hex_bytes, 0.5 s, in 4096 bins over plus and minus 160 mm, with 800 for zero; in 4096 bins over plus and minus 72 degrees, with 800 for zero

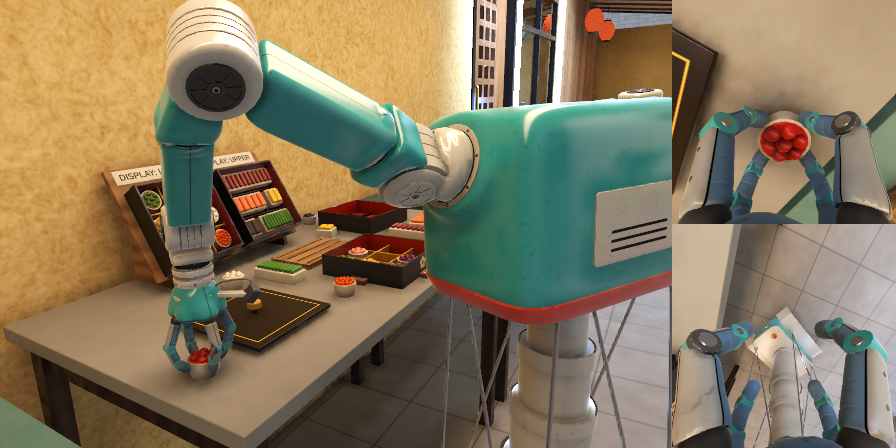R 453 294 1231, 1 100 0, 54 0 -84, 80, tips 0 -47 123, 47 0 123, 0 46 123, -46 0 123. L -223 381 700, 0 100 0, 66 0 -75, 44, tips 0 28 123, 28 0 122, 0 -29 122, -29 0 122. Base. Camera 1188, -1 24 97, 100 4 0

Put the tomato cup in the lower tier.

8008008008008008005F58008008008008008008008008008008008008DC7B459D8007FF7CEC4E80084C81F87E80084080078483F77F80083F800800800
